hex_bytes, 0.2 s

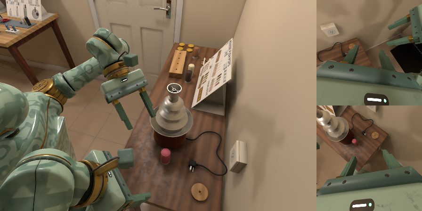R -52 412 141, 48 82 31, 55 -1 -84, 76. L -46 369 285, 44 64 -63, -82 1 -57, 61. Base. Camera 792, 0 74 67, 100 0 0

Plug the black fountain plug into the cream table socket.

8008008008008008004E680080080080080080072F7F578581D
